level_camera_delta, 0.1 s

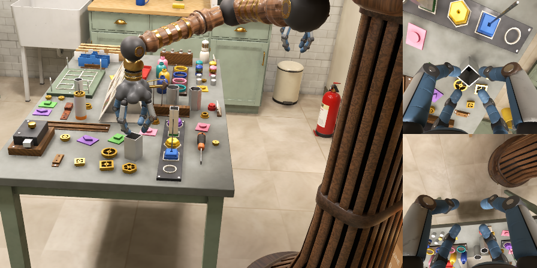R 449 565 1903, 0 100 0, -78 0 -62, 69, tips 0 -45 179, 44 0 179, 0 44 179, -44 0 179. L -190 740 1398, 1 100 0, 90 -1 -43, 59, tips 0 39 179, 39 0 178, 0 -40 178, -40 0 179. Base. Camera 872, 3 48 88, 100 -6 0

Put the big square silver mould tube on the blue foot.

R500500500500500500499t500500500i500500500m500501500r499500500 L497510501500500501499t500500500i500500500m500500500r500500500 B500500500
